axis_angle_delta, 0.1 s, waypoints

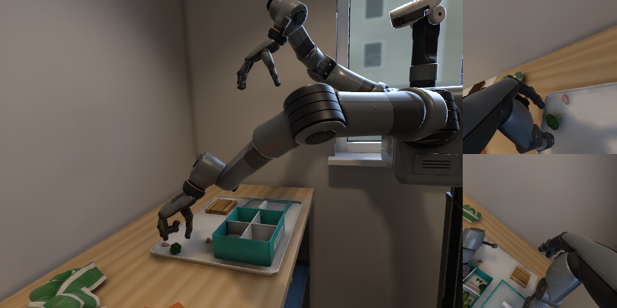R 503 51 477, 0 0 -100, 100 0 0, 96, tips 17 -13 122, 29 106 123, 6 107 125, -18 107 121. L 697 301 60, 0 -1 -100, -85 -53 1, 29, tips 17 -15 124, 26 -77 125, 6 -44 75, -13 -40 67. Base. Camera 271 928 427, 35 -92 -19, -94 -35 -6

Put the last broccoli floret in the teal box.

right position: 0.0 0.0 0.0
left position: 0.5 0.2 -0.8; rotation: 0.16 -0.34 -0.93 0.5; gripper: 2.8; thumb: 0.0 0.0 0.0; index: 0.0 0.0 0.0; middle: 0.0 0.0 0.1; ring: 0.0 0.0 0.0
base: 0.0 0.0 0.0
